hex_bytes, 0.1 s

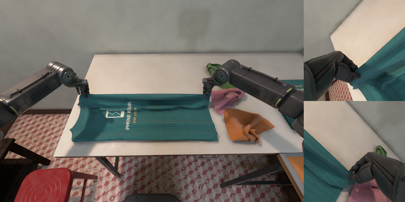R 277 542 472, 0 97 -23, -2 23 97, 1, tips 12 29 105, 18 43 106, 2 41 106, -10 38 102, -23 73 92. L -333 541 463, 0 97 -23, 0 -23 -97, 0, tips 13 -29 105, 19 -42 105, 3 -41 105, -10 -38 103, -23 -40 92. Base. Head 0 52. Camera 1411, 0 79 62, 100 0 0

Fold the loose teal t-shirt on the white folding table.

7FC86983C8417E8806FFF8008008008008008008008008008008008008008008007FF78C8377C1801802FFF800800800800800800800800800800800800800800800800800800800800
